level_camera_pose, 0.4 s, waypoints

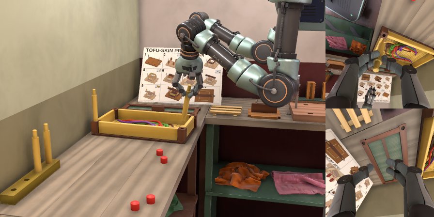R 119 289 1708, -15 98 9, -49 0 -87, 28, tips 0 -23 146, 12 22 147, -12 22 147. L 84 288 1301, -1 91 40, -100 0 -3, 6, tips 0 11 144, 12 -8 145, -12 -15 146. Base. Camera 1278, 0 26 97, 100 0 0
R530572677485598509451500413028t500500500i500500500m500500500 L521572575499591540400500497006t500500500i500500500m500500500 B500500500

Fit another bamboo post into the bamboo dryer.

L521574575496594533400497496000t500479489i500511496m500525487
